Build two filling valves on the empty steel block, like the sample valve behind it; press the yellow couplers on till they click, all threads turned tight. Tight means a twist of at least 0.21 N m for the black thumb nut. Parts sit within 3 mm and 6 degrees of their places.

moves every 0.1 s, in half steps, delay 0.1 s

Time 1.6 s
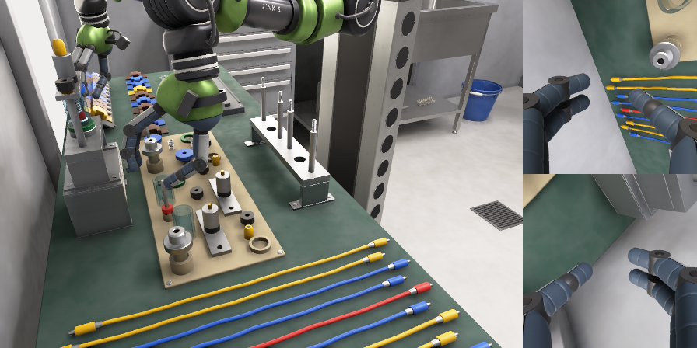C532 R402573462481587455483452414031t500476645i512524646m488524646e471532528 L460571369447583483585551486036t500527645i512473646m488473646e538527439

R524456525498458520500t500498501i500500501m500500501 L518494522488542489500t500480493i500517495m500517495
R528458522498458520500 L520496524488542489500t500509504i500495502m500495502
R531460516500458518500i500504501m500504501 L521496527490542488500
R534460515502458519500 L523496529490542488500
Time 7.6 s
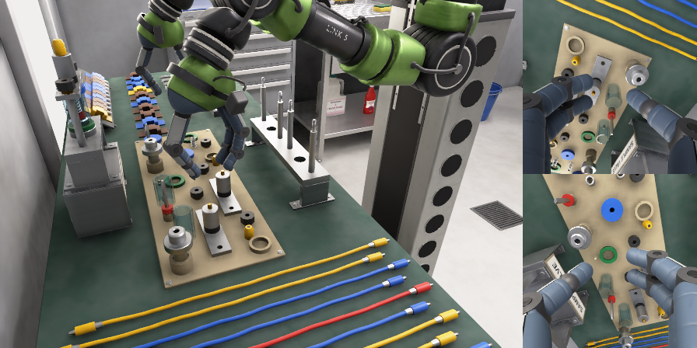C532 R450569449500600500599500511033t500475645i512524647m488524647e527544506 L480570370500600501419501442032t500525645i512476646m488476646e569545410

R503498507
hold
hold
hold
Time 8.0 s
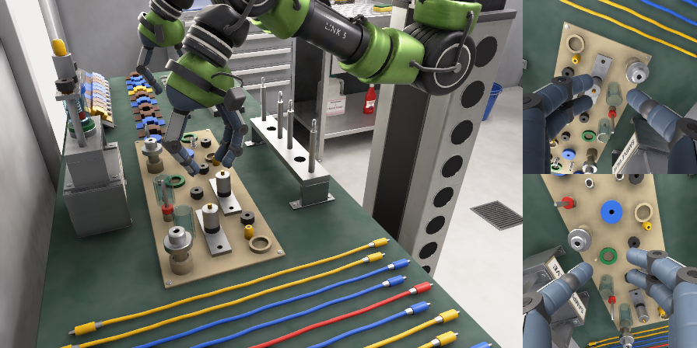C532 R450569451500600500599500511033t500475645i512524647m488524647e527544506 L480569371500600500418500442032t500525645i512476646m488476646e569545409

hold
hold
hold
hold
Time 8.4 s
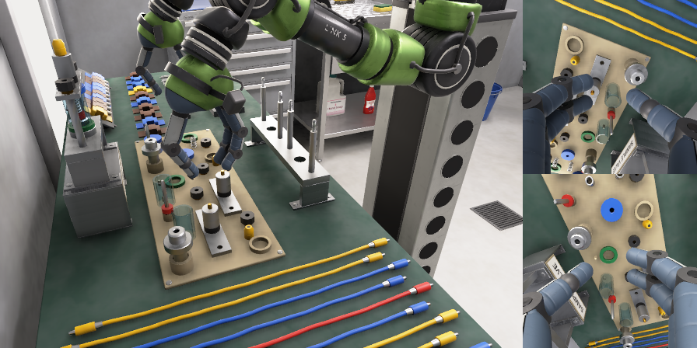C532 R450569450500600500599500511033t500475645i512524647m488524647e527544506 L479570370500600501418501442032t500525645i512476646m488476646e569545409

R502496502 L502496502
R502484500e498486498 L502484500e498486500
R500466500e498468498 L500466500e498468500
R502450500e498452498 L502450500e496452499
